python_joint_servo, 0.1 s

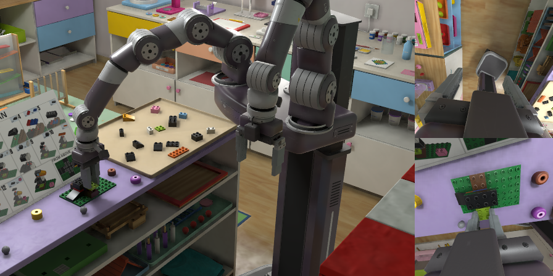R joints 7 57 36 49 0 38 61, 541 -250 818, 0 0 -100, -93 -37 0, 24. L joints 21 5 4 136 0 35 -3, 302 281 1075, 0 0 -100, 30 -95 0, 94. Torso joints 769. Base. Camera 1082 1265 1777, -48 -75 -45, -85 53 1
right.servo_j([0.127, 1.003, 0.621, 0.857, 0.002, 0.663, 1.065])
right.gripper.move(0.024)
left.servo_j([0.365, 0.089, 0.077, 2.369, -0.003, 0.608, -0.058])
left.gripper.move(0.094)
torso.move(0.769)
base.move(0.000, 0.000, 0.000)

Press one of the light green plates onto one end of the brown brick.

right.servo_j([0.129, 1.025, 0.617, 0.844, 0.002, 0.659, 1.063])
right.gripper.move(0.013)
left.servo_j([0.365, 0.101, 0.085, 2.373, -0.003, 0.584, -0.058])
torso.move(0.775)
